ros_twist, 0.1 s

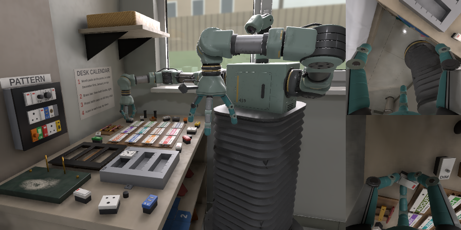R 273 -758 32, 0 0 -100, -33 94 0, 22, tips 0 -18 146, 17 9 147, -18 10 146. L 489 55 198, 0 0 -100, 0 -100 0, 142, tips 0 82 147, 71 -41 147, -71 -41 147. Base. Camera 1047 458 398, -68 -70 -24, -71 70 -3

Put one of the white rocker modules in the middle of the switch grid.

right_twist: {linear: {x: 0.007, y: 0.012, z: 0.085}, angular: {x: 0.01, y: 0.01, z: 0.09}}
right_gripper: {position: 0.008}
right_thumb: {thumb_x: 0.000, thumb_y: 0.000, thumb_z: 0.000}
right_index: {index_x: 0.000, index_y: 0.000, index_z: 0.000}
right_middle: {middle_x: 0.000, middle_y: 0.000, middle_z: 0.000}
left_twist: {linear: {x: 0.000, y: 0.000, z: 0.000}, angular: {x: 0.00, y: 0.00, z: 0.00}}
left_gripper: {position: 0.142}
left_thumb: {thumb_x: 0.000, thumb_y: 0.000, thumb_z: 0.000}
left_index: {index_x: 0.000, index_y: 0.000, index_z: 0.000}
left_middle: {middle_x: 0.000, middle_y: 0.000, middle_z: 0.000}
cmd_vel: {linear: {x: 0.000, y: 0.000}, angular: {z: 0.00}}
